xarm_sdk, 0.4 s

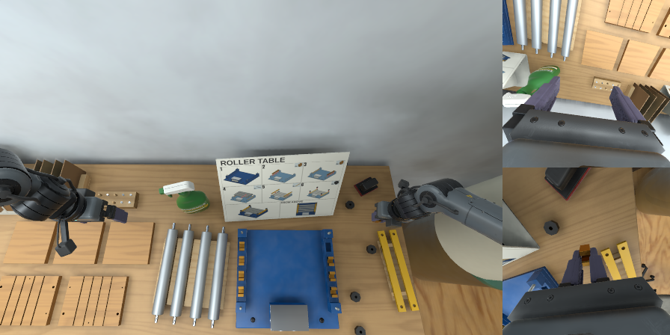R 367 -447 95, 0 0 -100, -18 -98 0, 18. L 329 390 312, 0 0 -100, 0 100 0, 94. Base. Head 0 69. Camera 216 0 964, 36 0 -93, 0 -100 0
right.set_servo_cartesian([366.8, -447.2, 95.3, 180.0, -0.1, -10.4])
right.set_gripper_position(158)
left.set_servo_cartesian([329.2, 390.2, 312.1, 179.9, -0.2, -179.8])
left.set_gripper_position(850)
base.move(0.0, 0.0, 0.0)
head.move(0.1, 68.7)

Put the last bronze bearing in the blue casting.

right.set_servo_cartesian([321.9, -365.4, 100.7, 180.3, 0.4, -5.7])
right.set_gripper_position(76)
left.set_servo_cartesian([329.4, 390.2, 312.1, 179.9, -0.2, -179.8])
base.move(0.1, 0.1, 0.0)
